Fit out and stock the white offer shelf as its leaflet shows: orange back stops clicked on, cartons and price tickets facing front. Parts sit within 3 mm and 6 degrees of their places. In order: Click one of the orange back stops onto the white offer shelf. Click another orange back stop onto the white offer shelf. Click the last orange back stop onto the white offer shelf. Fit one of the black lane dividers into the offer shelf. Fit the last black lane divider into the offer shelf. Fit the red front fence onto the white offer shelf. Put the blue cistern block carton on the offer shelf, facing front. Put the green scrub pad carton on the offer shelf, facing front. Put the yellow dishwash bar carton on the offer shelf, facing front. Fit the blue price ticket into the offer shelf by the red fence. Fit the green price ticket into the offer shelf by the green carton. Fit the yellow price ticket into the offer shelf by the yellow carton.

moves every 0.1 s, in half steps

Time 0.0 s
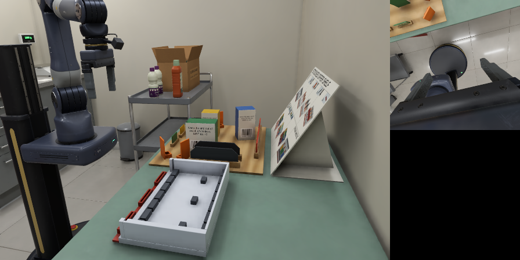C519 R428540464500600500480500402110e373464526

hold
B504497500
B515491500
B528483500
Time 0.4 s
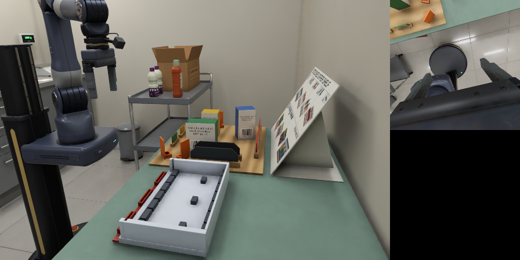C519 R431540461500600500480500402110e375464524

B539476500
B544472501
B544472501
B539475500
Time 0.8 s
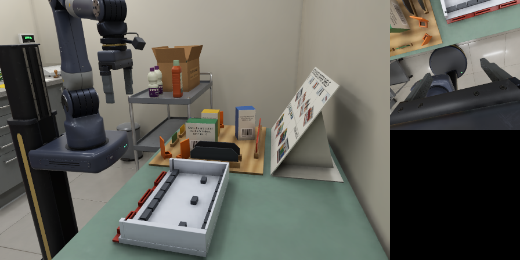C519 R447540446500600500480500402110e391464510

B528482500
B515491500
hold
hold
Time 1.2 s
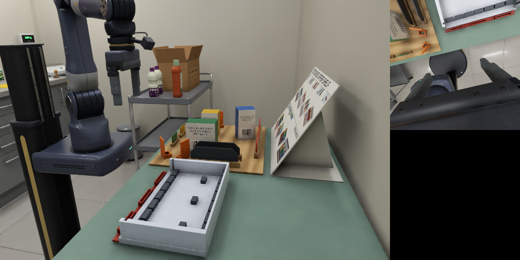C519 R452540441500600500480500402110e398464503

hold
hold
hold
hold
R513510508500488500492
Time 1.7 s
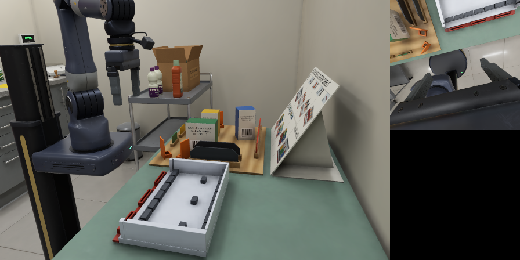C519 R452540441500600500480500402110e398464503

R528524517500474500476
R548540528500458500500
R563552537500444500470
R576562545500432500500
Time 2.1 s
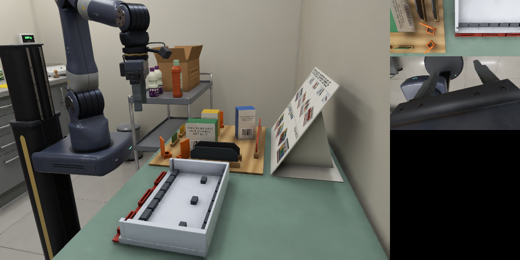C519 R461548447500600500510500400078e401464500

R583566548502426499469
R581566549502428499500
R577566547501430497474
R568564541499438498500
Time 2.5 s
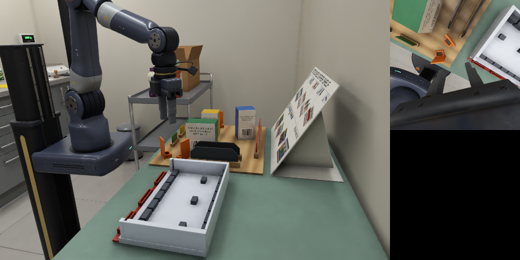C519 R479563457499600500560500420042e414466495

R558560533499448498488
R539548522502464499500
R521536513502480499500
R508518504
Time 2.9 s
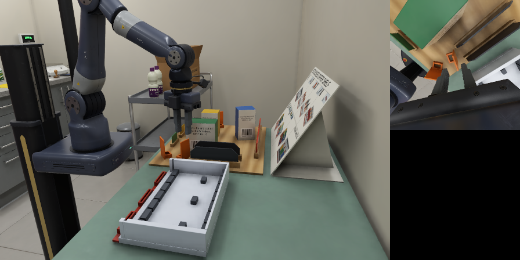C519 R488574463499600500580501440030e424469492

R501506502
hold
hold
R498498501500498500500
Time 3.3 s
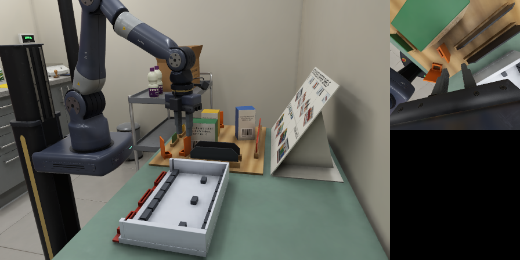C519 R489574463500600500580500440030e424470492

hold
R501498509500494500495
R504498528500486500500
R506498542500480500495
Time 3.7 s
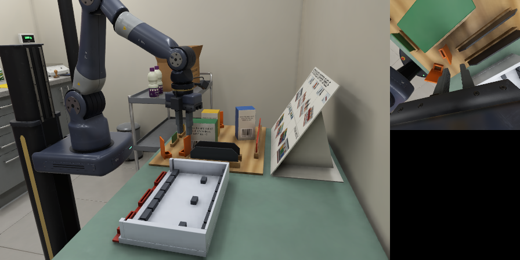C519 R489574465500600500582500443025e424469493

R506500542502478499500
R504502528502484499500
R502502513
hold
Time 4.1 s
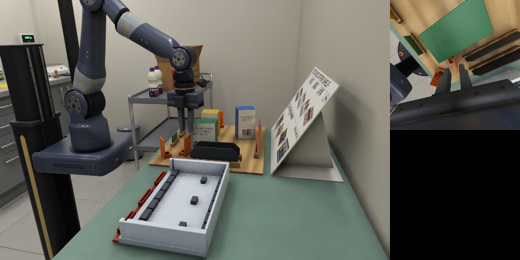C519 R490575472500600500589500455020e424469495

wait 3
R499498498
hold
R497498499
hold
hold
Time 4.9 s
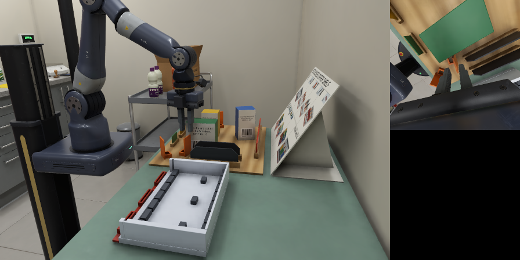C519 R490574472500600501589500455020e424469495

hold
R499512498
R502524499
R500534500
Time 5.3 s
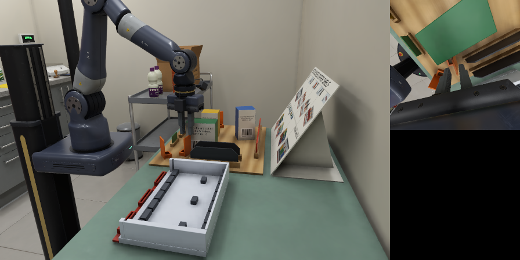C519 R490577472500600501589500455020e425470495

R500538500
R499534498
R497526499498498501480
R497514499
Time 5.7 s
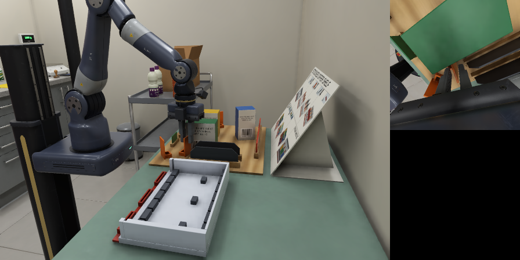C519 R490585472499600500589501455014e429471493

R500506500
R500502500
hold
hold
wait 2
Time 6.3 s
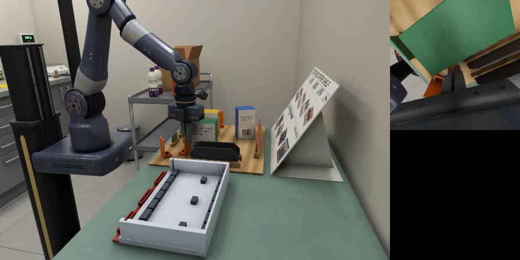C519 R490585472499600500589501455003e430472493

R498480501
R499456498502504499500
R499430484502514499500
R499418462500530500500
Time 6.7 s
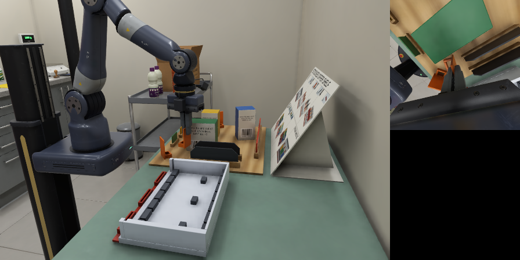C519 R490574470500600501586500449003e425470494

R496436433500556500500
R495464407500580500500
R494486394500590500500
R494496394498590501500
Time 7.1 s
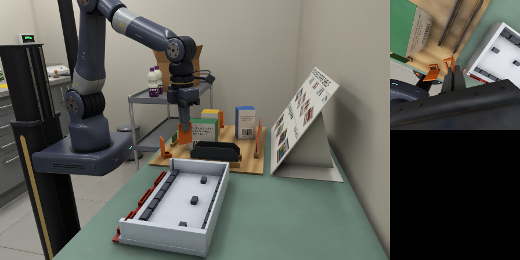C519 R490567453500600501551501414003e424470489

R494500391498592501500
R494500394498590501500
R494500394498590501500
R495500395500590500500
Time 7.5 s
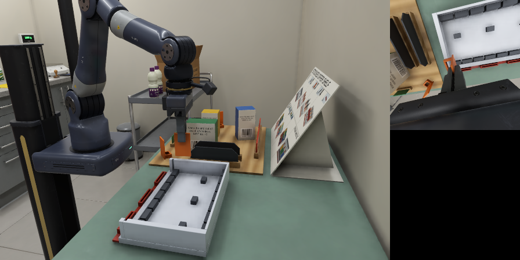C519 R488567427500600501477500403003e429475478

R497500394499592498500
R495500395497592499500
R493500396498590501500
R494500394500590500500
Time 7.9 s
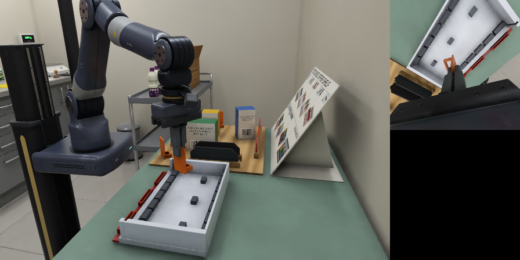C519 R488567404500600501420500440003e433482465

R495500395499590498500
R495500395497590499500
R495504402498586501500
R495510407500580500500
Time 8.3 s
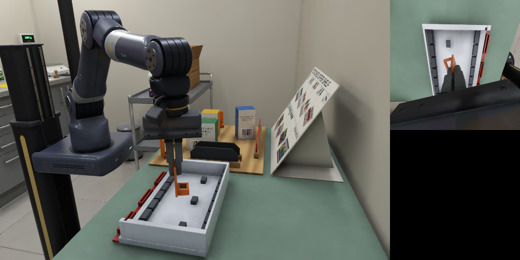C519 R487568381500600501400500502003e437495450

R496526433499558498500
R498540461499536498500
R499540484
R498534497498504501500
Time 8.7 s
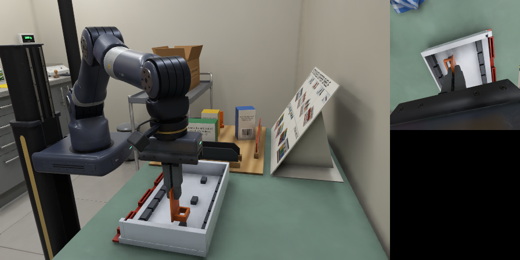C519 R486576373500600501403500525003e439505442

R498522501
R499510503
hold
hold
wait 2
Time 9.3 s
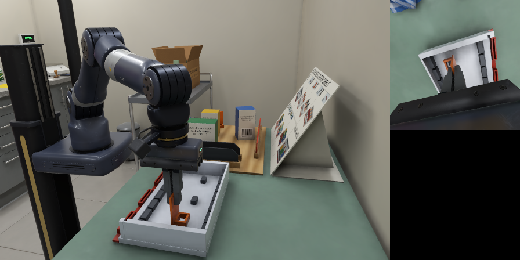C519 R486578373500600500403500525003e439506442

hold
R498496504
hold
hold
hold
